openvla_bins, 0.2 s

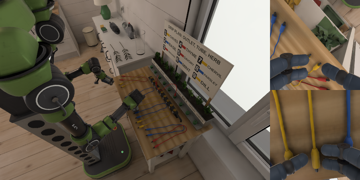R -9 136 990, 2 66 75, 31 71 -63, 19, tips 0 -18 129, 12 17 131, -12 17 131. L -199 -51 1063, 57 55 61, -72 -4 70, 18, tips 0 18 129, 12 -17 131, -12 -17 131. Base. Camera 1608, -9 -64 -77

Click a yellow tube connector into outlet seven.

127 128 129 128 128 128 38 128 128 128 128 128 128 128 128 128 128 128 128 128 128 128 38 128 128 128 128 128 128 128 128 128 128 128 128
